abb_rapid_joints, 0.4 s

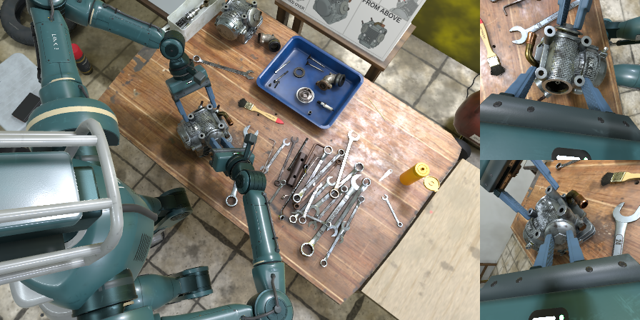R joints 72 10 -95 91 106 -32 169, 357 199 92, -20 81 -55, 90 -7 -42, 24. L joints 21 99 -43 122 120 -49 112, 331 310 100, 12 -55 -82, -97 -22 1, 82. Torso joints 256. Base. Camera 290 -184 1098, 11 30 -95, 96 -29 2
T_ROB_R: MoveAbsJ [72.0,9.7,-95.4,90.7,106.2,-31.7,168.7], vmax, fine, tool0;
T_ROB_R: g_MoveTo 23.8;
T_ROB_L: MoveAbsJ [21.3,98.6,-42.8,121.9,120.3,-49.3,112.4], vmax, fine, tool0;
T_ROB_L: g_MoveTo 82.5;
Set_torso [256.0];
Set_base [0.0,0.0,0.0];

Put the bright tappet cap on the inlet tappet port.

T_ROB_R: MoveAbsJ [68.4,10.3,-91.0,91.0,101.2,-35.6,127.2], vmax, fine, tool0;
T_ROB_R: g_MoveTo 36.8;
T_ROB_L: MoveAbsJ [21.2,98.7,-43.0,121.6,120.3,-49.3,112.3], vmax, fine, tool0;
T_ROB_L: g_MoveTo 69.8;
Set_torso [257.3];
Set_base [0.1,0.1,0.0];
